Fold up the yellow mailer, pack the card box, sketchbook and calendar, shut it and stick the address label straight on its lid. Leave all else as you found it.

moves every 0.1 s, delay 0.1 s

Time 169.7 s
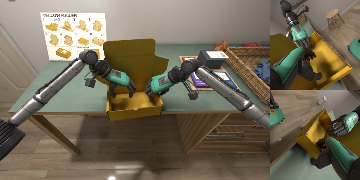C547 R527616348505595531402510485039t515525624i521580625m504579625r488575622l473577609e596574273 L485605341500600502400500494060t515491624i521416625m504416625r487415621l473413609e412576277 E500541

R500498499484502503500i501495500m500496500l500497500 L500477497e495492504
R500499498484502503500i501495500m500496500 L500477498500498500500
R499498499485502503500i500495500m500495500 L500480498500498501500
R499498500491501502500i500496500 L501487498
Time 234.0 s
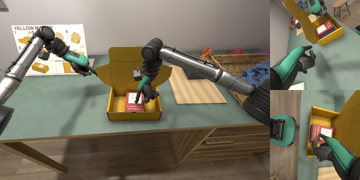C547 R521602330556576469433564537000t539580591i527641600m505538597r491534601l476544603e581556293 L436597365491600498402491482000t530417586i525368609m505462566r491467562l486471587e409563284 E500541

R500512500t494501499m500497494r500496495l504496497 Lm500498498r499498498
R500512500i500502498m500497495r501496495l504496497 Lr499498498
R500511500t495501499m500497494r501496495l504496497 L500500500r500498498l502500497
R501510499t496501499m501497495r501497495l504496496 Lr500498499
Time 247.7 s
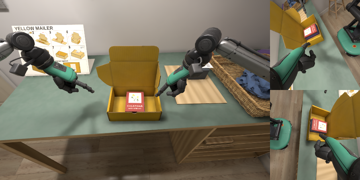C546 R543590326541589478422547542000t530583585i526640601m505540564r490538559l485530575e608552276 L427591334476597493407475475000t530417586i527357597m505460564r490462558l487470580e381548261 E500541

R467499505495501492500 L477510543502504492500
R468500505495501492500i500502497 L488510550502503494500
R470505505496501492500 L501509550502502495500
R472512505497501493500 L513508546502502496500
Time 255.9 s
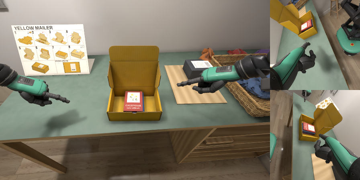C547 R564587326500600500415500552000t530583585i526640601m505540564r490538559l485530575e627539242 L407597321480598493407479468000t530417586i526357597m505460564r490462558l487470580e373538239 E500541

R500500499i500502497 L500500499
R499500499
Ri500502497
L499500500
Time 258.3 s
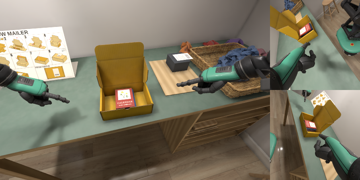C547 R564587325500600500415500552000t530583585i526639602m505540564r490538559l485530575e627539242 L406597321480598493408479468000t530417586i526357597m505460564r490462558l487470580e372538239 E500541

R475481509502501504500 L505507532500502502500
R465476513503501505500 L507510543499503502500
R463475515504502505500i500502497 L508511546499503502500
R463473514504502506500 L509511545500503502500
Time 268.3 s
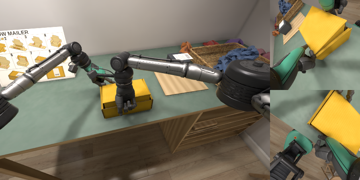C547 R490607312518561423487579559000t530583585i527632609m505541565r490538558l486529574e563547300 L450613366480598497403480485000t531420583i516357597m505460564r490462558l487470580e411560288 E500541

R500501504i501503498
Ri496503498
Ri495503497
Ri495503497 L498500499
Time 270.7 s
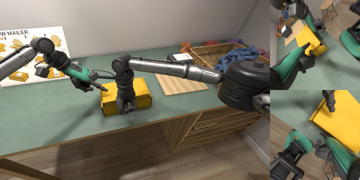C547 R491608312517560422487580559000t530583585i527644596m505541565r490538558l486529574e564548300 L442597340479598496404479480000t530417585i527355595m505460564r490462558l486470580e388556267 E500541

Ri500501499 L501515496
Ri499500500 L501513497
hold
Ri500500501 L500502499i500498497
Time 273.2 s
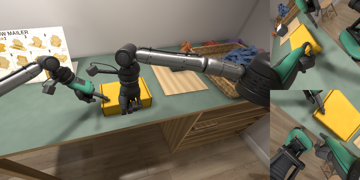C547 R495595304519563425484578561000t530583585i527644596m505541565r490538558l486529574e574542299 L444609335480598495404480479000t530417585i526354593m505460564r490462558l486470580e386559263 E500541

R532488508511486506500 Li501505506
R531490508511487506500
R531490508511487505500 Li501505506
R531489508511487505500 Li501504505
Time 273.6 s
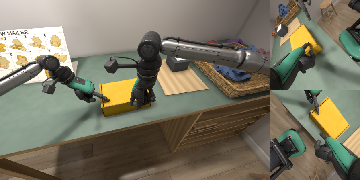C547 R509589307526575439466566567000t530583585i527644596m505541565r490538558l486529574e589538293 L444609335481598496404480479000t530417585i527356596m505460564r490462558l486470580e386559263 E500541

R531490508511487506500 Li501503503
R534490510512487506500 Li500500499
R537491513512488506500 Li500497496
R539493518511492507500e535497464 Li499498496
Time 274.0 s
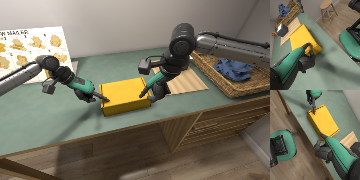C547 R525584312529588461445548568000t530583585i527644596m505541565r490538558l486529574e604536283 L444609335481598496404480479000t530417585i528357597m505460564r490462558l486470580e386559263 E500541

R541496522510496509500e532498461 L500500500500500501500i499499499
R543498525510498509500 Li499501501
R543499527510498509500 Li500502503
R542499527510499509500 Li500504505
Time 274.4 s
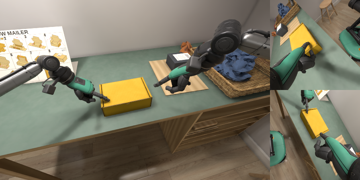C547 R540582321521595477435532569000t530583585i527644596m505541565r490538558l486529574e618536267 L443609335480598495404479479000t530417585i527354594m505460564r490462558l486470580e386559263 E500541

R542499527510499509500
R543499527510499509500 Li500503505
R543499528510499510500 Li500504505
R542499528510499510500
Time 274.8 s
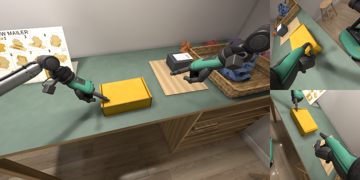C547 R560582334507600493430510571000t530583585i527645596m505541565r490538558l486529574e624537254 L444609335480598496404480479000t530417585i527356596m505460564r490462558l486470580e386559264 E500541

R541499527510500509500 Li500502503
R529499518507500506500 Li499500500
R511500507 Li500498497
Li500497496
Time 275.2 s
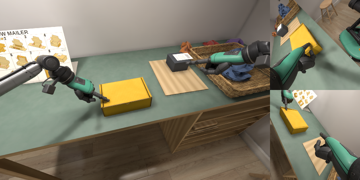C547 R576582345494600506430491570000t530583585i527645596m505541565r490538558l486529574e626537248 L443609335480598496404480479000t530417585i527356597m505460564r490462558l486470580e386559263 E500541

hold
Li500499498
Li500501500
L501499500i500502503
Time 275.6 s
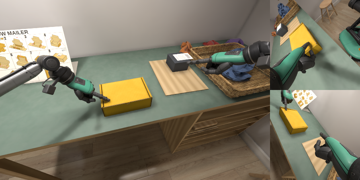C547 R576582346494600506429491570000t530583585i527645596m505541565r490538558l486529574e626537248 L443609335480598495404479479000t530417585i527353593m505460564r490462558l486470580e386559263 E500541

Ri501502497 L501499500i500503503
Li500502503
Li500502503
Ri500502497 L500500500i499504505
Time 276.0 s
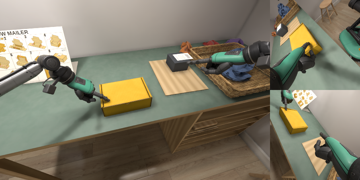C547 R576582346494600506429491570000t530583585i527645596m505541565r490538558l486529574e626537248 L444609335480598496404479479000t530417585i527355595m505460564r490462558l486470580e386559264 E500541

Li499504504
L499493501500499500500i500500499
L497476504500498500500i500499499
L494462509501496499500i500499499
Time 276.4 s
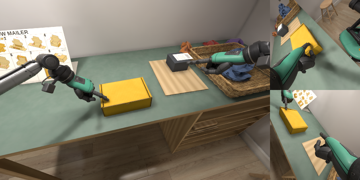C547 R576582346494600506429491570000t530583585i527645596m505541565r490538558l486529574e626537248 L443606335480598495405480478000t530417585i527357597m505460564r490462558l486470580e386559264 E500541

L488459517501493498500
L483463523501489496500
L481466527502488495500
L480468528502487495500
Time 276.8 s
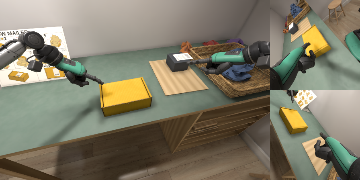C547 R576582346494600506429491570000t530583585i527645596m505541565r490538558l486529574e626537248 L439592342484599495407483468000t530417585i527357597m505460564r490462558l486470580e386554266 E500541

L480468529502487496500
L483473524502489497500
L491485512501494498500
hold
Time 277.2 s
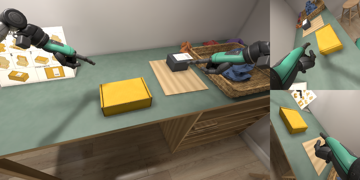C547 R576582346494600506429491570000t530583585i527645596m505541565r490538558l486529574e626537248 L431578354492600495414491451000t530417585i526357597m505460564r490462558l486470580e388551270 E500541

hold
hold
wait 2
L499500500
L499501500
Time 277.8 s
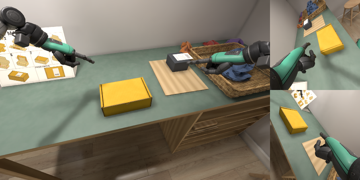C547 R576582346494600506429491570000t530583585i527645595m505541565r490538558l486529574e626537248 L431577354493600495414491450000t530417585i526357597m505460564r490462558l486470580e388551270 E500541

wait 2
L500499500
hold
B502497499
B505491496
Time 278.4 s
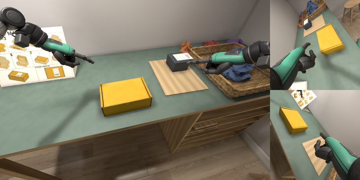C547 R576582346494600506429491570000t530583585i527645595m505541565r490538558l486529574e626537248 L430578354493600495414491450000t530417585i526357597m505460564r490462558l486470580e388551270 E500541

B510483493
B514475491
B518468488
B521462485
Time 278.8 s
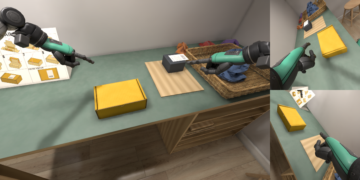C546 R576582346494600507429491570000t530583585i527645595m505541565r490538558l486529574e627537249 L431578354493600496414492450000t530417585i526357597m505460564r490462558l486470580e389551271 E500541

B525456482
B528451481
B530446479
B532442477
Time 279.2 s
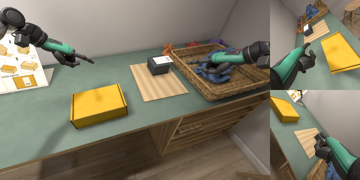C546 R576582346494600507429491570000t530583585i527645595m505541565r490538558l486529574e627537249 L430578354493600496414492450000t530417585i526357597m505460564r490462558l486470580e388551270 E500541

Ri500502497 B533440476
B534439476
B534438476
B534439476
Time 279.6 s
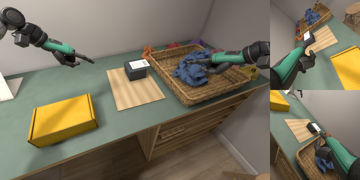C547 R576582346494600506429491570000t530583585i527645595m505541565r490538558l486529574e626537248 L430578354493600495414491450000t530417585i526357597m505460564r490462558l486470580e388551270 E500541

B533441477
B532444478
B530447480
B527452481
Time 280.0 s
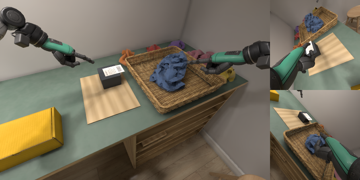C547 R576582346494600506429491570000t530583585i527645595m505541565r490538558l486529574e626537248 L430578354492600495414491450000t530417585i526357597m505460564r490462558l486470580e387551270 E500541

B524458483
B520464486
B517470489
B513478491
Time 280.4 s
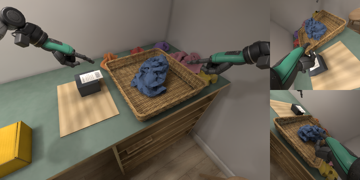C547 R576582346493600506429491570000t530583585i527645595m505541565r490538558l486529574e627537248 L430578354492600495414491450000t530417585i526357597m505460564r490462558l486470580e389551271 E500541

B508486494
B504493497
hold
hold
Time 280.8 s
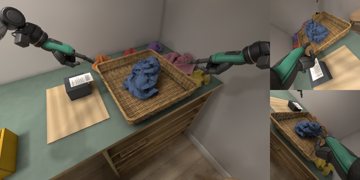C547 R576582345493600506429491570000t530583585i527645595m505541565r490538558l486529574e625537248 L430578354492600495414491450000t530417585i526357597m505460564r490462558l486470580e387551270 E500541

hold
R501500500
hold
hold
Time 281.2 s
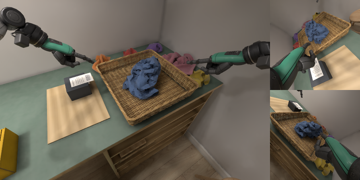C547 R576582346494600506429491570000t530583585i527646595m505541565r490538558l486529574e626537248 L430578354493600495414491450000t530417585i526357597m505460564r490462558l486470580e388551270 E500541

hold
hold
Lt500503507i500503504m500501503
Lt498522528i499513513m500501520r500500502l502500498
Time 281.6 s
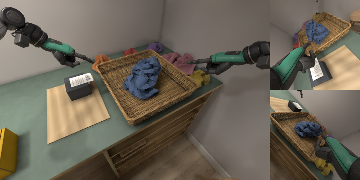C547 R576582346494600506429491570000t530583585i527646594m505541565r490538558l486529574e626537248 L430578354493600495414491450000t530417585i526357597m505460564r490462558l486470580e388551270 E500541

Lt492554540i498522519m500481548l501498492
Lt487579532i498528521m500451556r500499505l498496485
Lt488568514i499520513m501440540l494493482
Lt492546499i499512507m501456514r501500503l494494488
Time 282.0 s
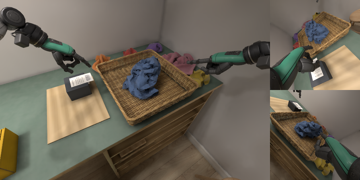C547 R576582346494600506429491570000t530583585i527646594m505541565r490538558l486529574e626537248 L430578354493600495414491450038t524464625i525378616m505445612r490461560l485469573e388551270 E500541

Lt496523495i499509504m501474500r500500502l496495494
Lt498511497r500500502
Lr499499503l501498499
Lm500498500r499500502l501499499
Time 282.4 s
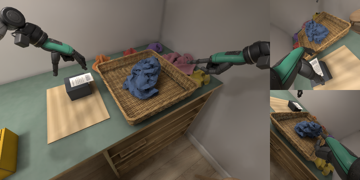C547 R576582346494600506429491570000t530583585i527646594m505541565r490538558l486529574e626537248 L430578354493600495414491450096t516510624i524392623m506398625r491461563l478463561e388551270 E500541

L501501505t500495501i500509501m500507500r500499502
L503503513499501502500t500489501i500515501m500513500
L505504519498501503500t500488501i500514501m500513500
L506504521499501503500t500487500i500512500m500512500
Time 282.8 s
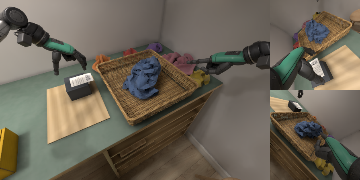C547 R576582346494600506429491570000t530583585i527646594m505541565r490538558l486529574e626537248 L431578356492600495414491450096t515509624i523400625m506398625r490460566l479461560e390551273 E500541

L505504522499501503500t500488500i500505500m500512500
L505504521499501503500t500494500i500504500m500505500
L505505520499500503500t500494500i500504500m500505500
L504506521499500503500i500502500m500501500r499500499
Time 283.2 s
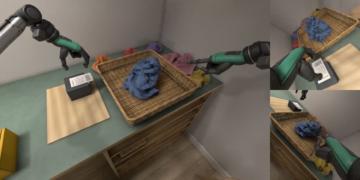C547 R576582346494600506429491570000t530583585i527646594m505541565r490538558l486529574e626537248 L433580366487599492413485452063t515492624i523413625m506415625r491460566l479461560e399550282 E500541

L504508520499501503500t500487500i500506500m500506500r499500498l500499498
L505510519500501503500t500499500i500501500m500501500r499500500l500499500
L504513516500501502500t500492500i500505500m500505500r500500499l500500499
L502517510500500502500t500504500i500499500m500499500r500500501l500500501
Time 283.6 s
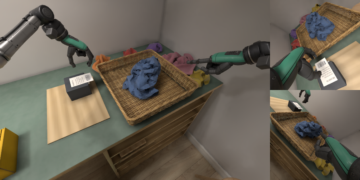C547 R576582346494600506429491570000t530583585i527646594m505541565r490538558l486529574e626537248 L435584374483598490414481453051t515484624i523418625m506419625r490460565l479461558e408547289 E500541

L501519505
L500521502t500505500
L500516500
L500508499
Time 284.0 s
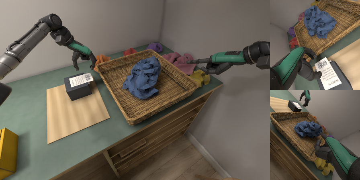C547 R576582346494600506429491570000t530583585i527646594m505541565r490538558l486529574e626537248 L435592378482598490414479453055t515487625i523418625m506418625r490460566l478461559e413549292 E500541

hold
hold
hold
hold
L500508501499501501500
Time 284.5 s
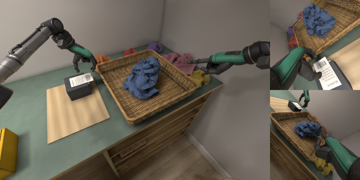C547 R576582346494600506429491570000t530583585i527646594m505541565r490538558l486529574e626537248 L435594377482598490414479453056t515488625i523418625m506418625r490460566l478461559e413550291 E500541

L500516501498501503500
L500519501498500503500
L500518501499500503500
L500518501
